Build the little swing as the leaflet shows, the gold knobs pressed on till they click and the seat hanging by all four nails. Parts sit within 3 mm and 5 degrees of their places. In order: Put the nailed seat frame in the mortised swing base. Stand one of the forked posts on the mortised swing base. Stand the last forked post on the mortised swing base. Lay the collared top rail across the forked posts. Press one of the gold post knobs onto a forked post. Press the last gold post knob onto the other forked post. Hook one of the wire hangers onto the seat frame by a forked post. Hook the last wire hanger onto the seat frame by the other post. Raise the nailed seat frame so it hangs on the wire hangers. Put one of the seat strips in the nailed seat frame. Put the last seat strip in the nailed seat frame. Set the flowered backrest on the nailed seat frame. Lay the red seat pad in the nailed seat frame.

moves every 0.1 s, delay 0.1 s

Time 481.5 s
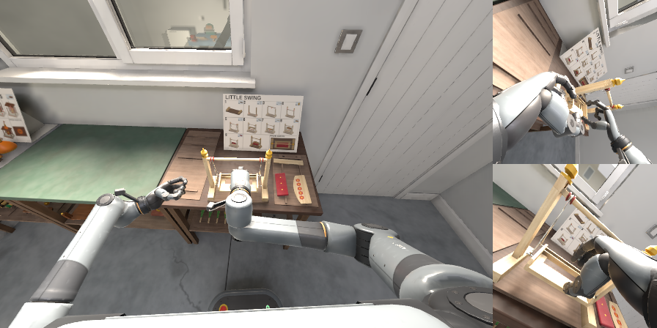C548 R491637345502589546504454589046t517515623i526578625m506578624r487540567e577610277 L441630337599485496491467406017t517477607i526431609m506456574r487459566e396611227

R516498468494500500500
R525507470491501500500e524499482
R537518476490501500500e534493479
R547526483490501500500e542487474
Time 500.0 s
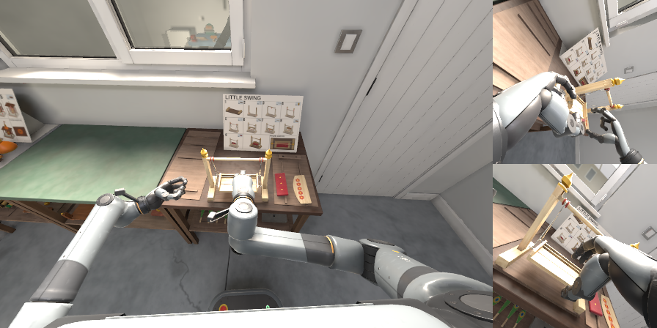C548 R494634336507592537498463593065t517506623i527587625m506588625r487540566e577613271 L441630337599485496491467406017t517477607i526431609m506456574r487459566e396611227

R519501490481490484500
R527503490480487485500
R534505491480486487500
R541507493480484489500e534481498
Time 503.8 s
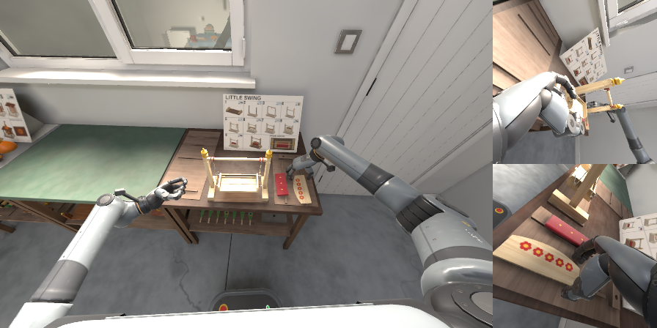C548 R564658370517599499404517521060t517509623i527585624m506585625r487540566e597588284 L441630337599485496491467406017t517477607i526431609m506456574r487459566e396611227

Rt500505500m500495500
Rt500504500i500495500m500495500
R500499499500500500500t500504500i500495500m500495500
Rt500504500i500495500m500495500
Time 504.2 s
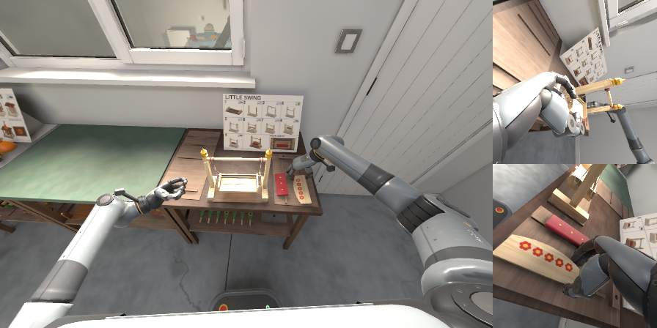C548 R564658369517598499404517521049t517514623i526579625m506579625r487540566e597587284 L441630337599485496491467406017t517477607i526431609m506456574r487459566e396611227

Rt500499500i500501500m500495500
Rm500495500
Rm500495500
Rm500495500
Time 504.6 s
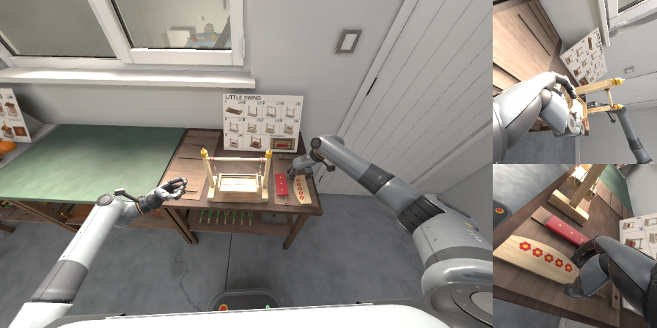C548 R564658369517598499404517521047t517513624i527579625m506573625r487540566e597587284 L441630337599485496491467406017t517477607i526431609m506456574r487459566e396611227

Rt500505500i500498500m500499499
Rt501509500i500496500m500499499r500500498
Rr500500497
Rt500507499i500496499m500497499r500500497
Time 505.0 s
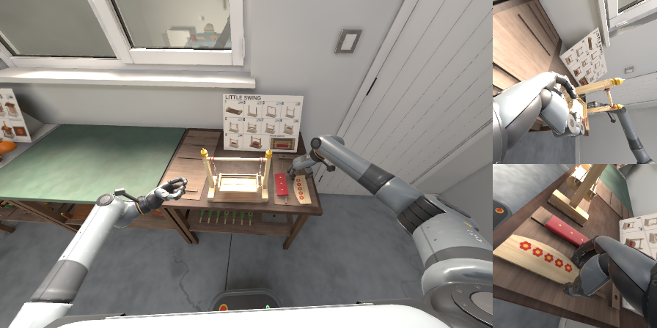C548 R564657369517598499404517521041t517517624i526577625m506572624r487540565e597587284 L441630337599485496491467406017t517477607i526431609m506456574r487459566e396611227

Rt500506499m500496499r500500497
Rt500505500i500496500m500496500r500501498
R501501500t500504500m500496500r500501498
Rt500505499i500497500
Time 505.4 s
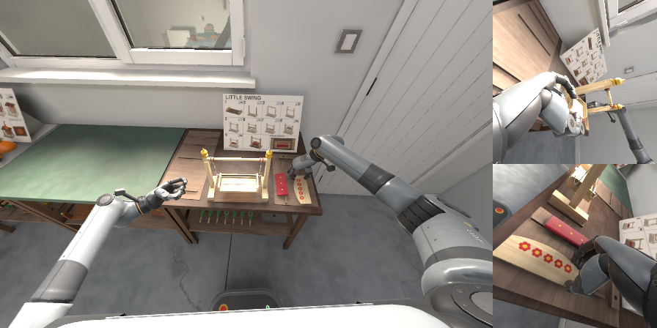C548 R564657369517598499404517521035t517520624i526574624m506570624r487541562e597587284 L441630337599485496491467406017t517477607i526431609m506456574r487459566e396611227

Rt500506499i500497500m500496499r500501498
hold
R500500500t500501500i500502500m500501499r500500501
R500499500t500491501i501511501m500511500r500499504
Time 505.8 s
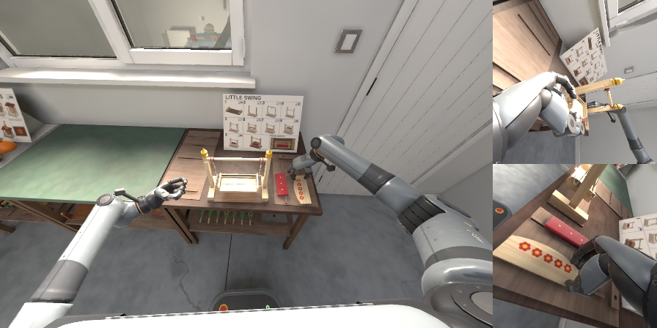C548 R564657369518598499404517521034t517521623i526572624m506571625r487542560e597587284 L441630337599485496491467406017t517477607i526431609m506456574r487459566e396611227

R500498500t500484500i501516500m500517500r500499505
Rt500484500i501513500m500515500r500499505
hold
R500500500t500497500m500503500
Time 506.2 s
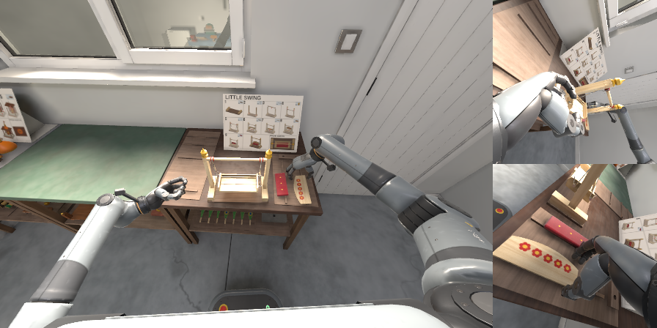C548 R564657369517598499404517521066t517505624i527588625m506588625r487540566e598587284 L441630337599485496491467406017t517477607i526431609m506456574r487459566e396611227

hold
hold
R500500500500500501500
R501501500500501502500
R503502499501501504500
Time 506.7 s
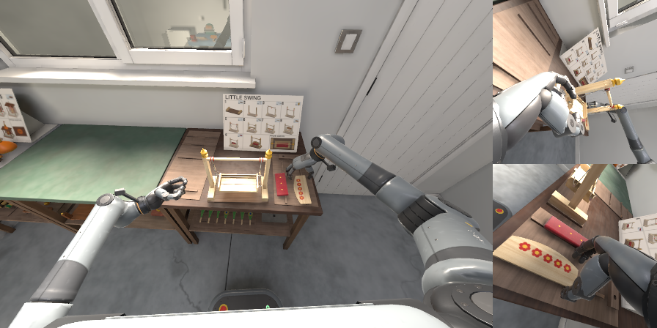C548 R564657369516599499404516521067t517505624i527589625m506589625r487540567e598587284 L441630337599485496491467406017t517477607i526431609m506456574r487459566e396611227

R504503499501501506500
R504503499500502506500
R503502500500502505500
R502502500500501504500
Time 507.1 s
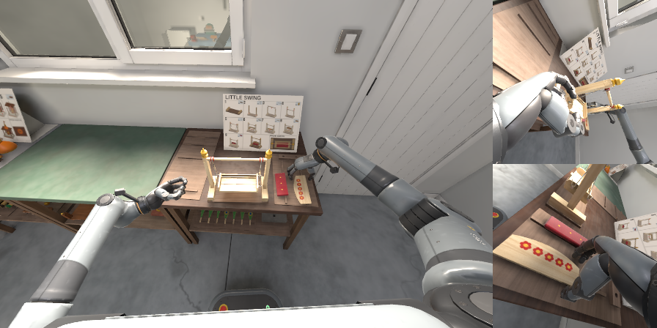C548 R565658369509600499403508524067t517505624i527589625m506589625r487540567e598589282 L441630337599485496491467406017t517477607i526431609m506456574r487459566e396611227

hold
R501500499
hold
hold
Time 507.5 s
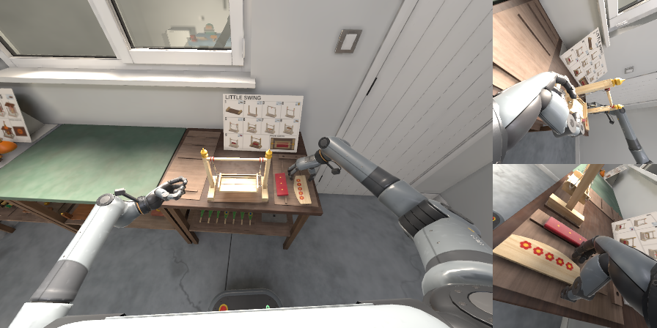C548 R565658369506600499403506524067t517505624i527589625m506589625r487540567e598589282 L441630337599485496491467406017t517477607i526431609m506456574r487459566e396611227

hold
Rt500505500i500495500m500495500
hold
Rt500505500i500495500m500495500
R500500500t500504500i500495500m500495500
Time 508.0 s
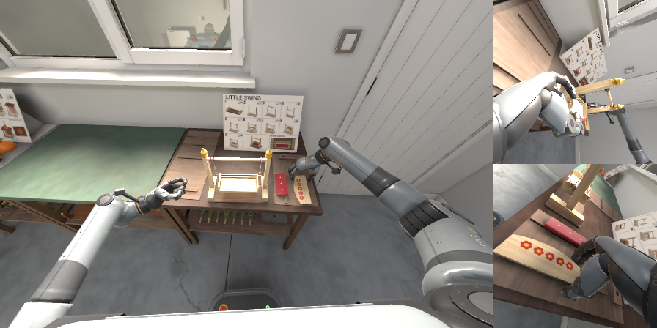C548 R565658369506600499403506524058t517509624i527584625m506584625r487540567e598589282 L441630337599485496491467406017t517477607i526431609m506456574r487459566e396611227

Rt500504500i500495500m500495500
Rt500504500i500495500m500495500
Rt500504500i500495500m500495500
Rt500504500i500499500m500495500
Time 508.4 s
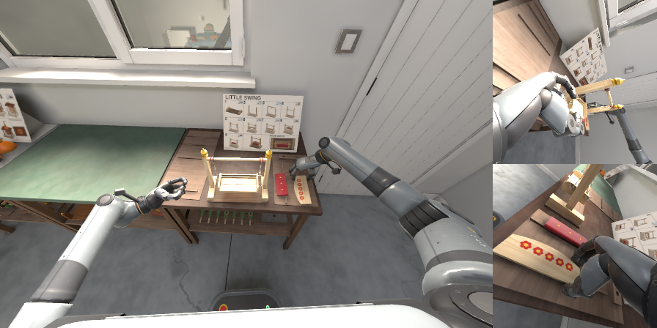C548 R565658369506600499403506524049t517513624i526579625m506578625r487540567e598589282 L441630337599485496491467406017t517477607i526431609m506456574r487459566e396611227

Rt500499500i500501500m500495500
Rm500495500
Rt500504500i500497500m500499500
Rt500509499i500495500m500499499r500500498
Rr500500497
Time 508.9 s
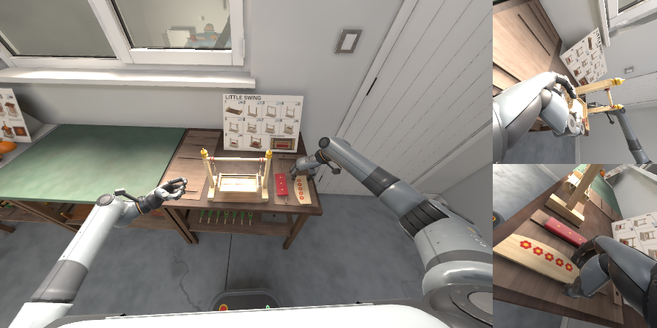C548 R565658369506600500403506524047t517513624i526578625m506574625r487540567e598589282 L441630337599485496491467406017t517477607i526431609m506456574r487459566e396611227

Rt501508499m500496499r500500497
Rt501507499i500496499m500495499r500500497
Rt501508500m500494499r500500497
Rt501509499i500496499m500493498r500500497
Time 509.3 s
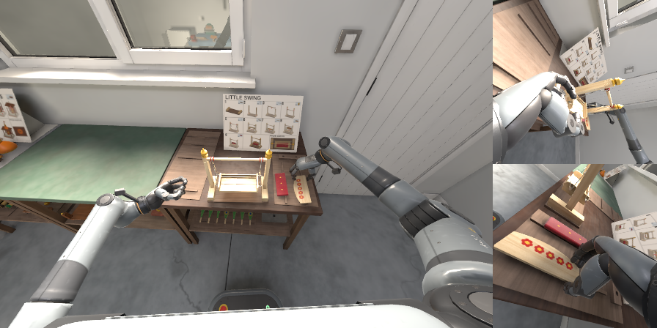C548 R565658369506600500403506524042t517516623i526575625m506575625r487540563e598589282 L441630337599485496491467406017t517477607i526431609m506456574r487459566e396611227

Rt501511499i500495500
Rt501512498m500493498r500501498
hold
Ri500495499m500492498r500501498
hold
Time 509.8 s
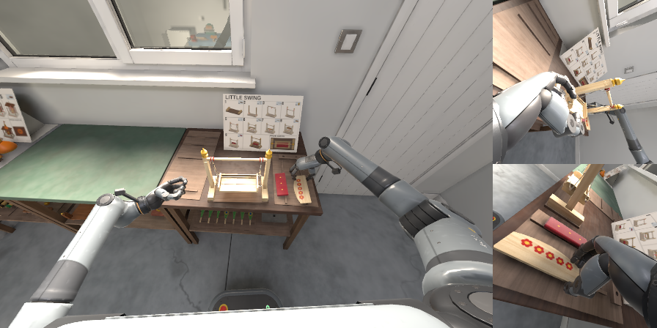C548 R565658369506600500403506524041t516517623i526575625m506574625r487541559e598589282 L441630337599485496491467406017t517477607i526431609m506456574r487459566e396611227

R500500500
R500499500r500501498
R500498500
R500497500
R500496500
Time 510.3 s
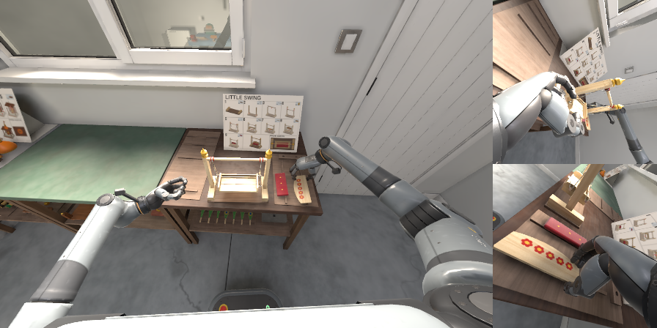C548 R565657369506600499403506524042t516517623i526575625m506574625r486542556e598589281 L441630337599485496491467406017t517477607i526431609m506456574r487459566e396611227

R500496500
hold
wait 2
Lt500501501i500499502m500500501
Lt500506508i501491510m500499512r500501505
